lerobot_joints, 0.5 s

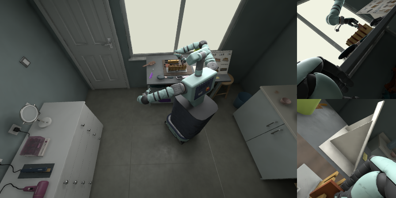R joints 113 54 -109 94 -118 129 -46, 483 -251 895, -3 -3 -100, -57 -82 5, 0, tips 13 30 105, 14 43 105, 5 38 53. L joints 43 71 -80 76 -137 -67 -134, 463 296 706, 35 -60 -71, -24 68 -69, 18, tips 13 -24 105, 18 -55 105, 3 -55 106. Torso joints 179. Base. Camera -398 812 1996, 49 -28 -82, -54 -84 -4
{"right_j1.pos": 112.5, "right_j2.pos": 53.9, "right_j3.pos": -108.9, "right_j4.pos": 94.0, "right_j5.pos": -117.9, "right_j6.pos": 128.8, "right_j7.pos": -46.3, "right_grip.pos": 0, "right_thumb_x.pos": 12.7, "right_thumb_y.pos": 30.0, "right_thumb_z.pos": 104.9, "right_index_x.pos": 14.0, "right_index_y.pos": 42.8, "right_index_z.pos": 105.4, "right_middle_x.pos": 5.4, "right_middle_y.pos": 37.5, "right_middle_z.pos": 52.9, "left_j1.pos": 43.0, "left_j2.pos": 71.2, "left_j3.pos": -80.0, "left_j4.pos": 76.2, "left_j5.pos": -137.0, "left_j6.pos": -67.1, "left_j7.pos": -134.3, "left_grip.pos": 23, "left_thumb_x.pos": 12.9, "left_thumb_y.pos": -23.9, "left_thumb_z.pos": 104.7, "left_index_x.pos": 17.5, "left_index_y.pos": -54.7, "left_index_z.pos": 105.4, "left_middle_x.pos": 2.9, "left_middle_y.pos": -54.8, "left_middle_z.pos": 105.7, "t1.pos": 179.3, "forward.pos": 0.0, "left.pos": 0.0, "turn_left.pos": 0.0}

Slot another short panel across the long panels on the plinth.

{"right_j1.pos": 108.6, "right_j2.pos": 52.5, "right_j3.pos": -108.2, "right_j4.pos": 93.1, "right_j5.pos": -118.5, "right_j6.pos": 125.7, "right_j7.pos": -43.5, "right_grip.pos": 0, "right_thumb_x.pos": 13.7, "right_thumb_y.pos": 39.6, "right_thumb_z.pos": 102.1, "right_index_x.pos": 15.0, "right_index_y.pos": 36.6, "right_index_z.pos": 103.3, "right_middle_x.pos": 5.5, "right_middle_y.pos": 37.6, "right_middle_z.pos": 52.8, "left_j1.pos": 43.0, "left_j2.pos": 71.3, "left_j3.pos": -80.0, "left_j4.pos": 76.2, "left_j5.pos": -137.0, "left_j6.pos": -67.1, "left_j7.pos": -134.3, "left_grip.pos": 23, "left_thumb_x.pos": 12.8, "left_thumb_y.pos": -24.2, "left_thumb_z.pos": 104.6, "left_index_x.pos": 17.6, "left_index_y.pos": -55.3, "left_index_z.pos": 105.2, "left_middle_x.pos": 2.9, "left_middle_y.pos": -54.7, "left_middle_z.pos": 105.7, "t1.pos": 179.3, "forward.pos": 0.0, "left.pos": -0.2, "turn_left.pos": 0.0}
